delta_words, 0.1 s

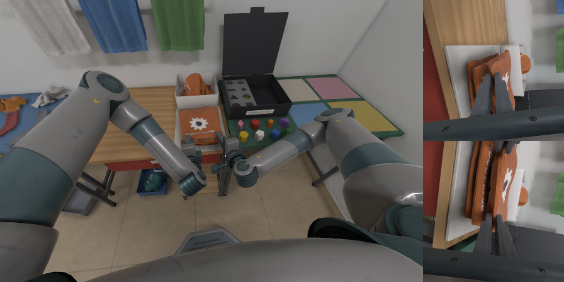R 31 528 444, -30 32 90, -5 -95 32, 7. L -109 529 424, -19 33 92, -4 -94 33, 7. Base. Camera 604, 0 79 61, 100 0 0

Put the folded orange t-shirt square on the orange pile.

R right 1 down 2 near 4 tipnear 1 close 1 L right 1 down 1 near 5 tipnear 1 close 2 B500500500
